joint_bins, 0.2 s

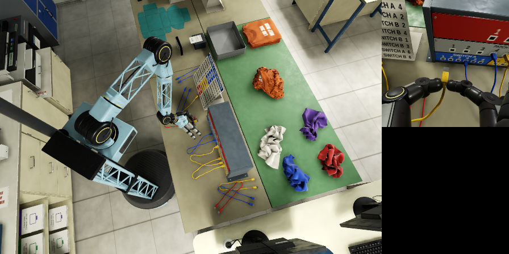R joints 9 75 -13 130 16 -62 114, 504 -289 167, 47 -52 -71, -71 -70 5, 6, tips 0 -17 159, 30 125 156, 0 12 160, -30 124 157. Torso joints 865. Camera -26 -639 1659, 30 22 -93, 48 -88 -5

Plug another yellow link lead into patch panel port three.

143 135 118 128 106 119 133 0 128 128 128 128 128 128 128 128 128 128 128 128 127
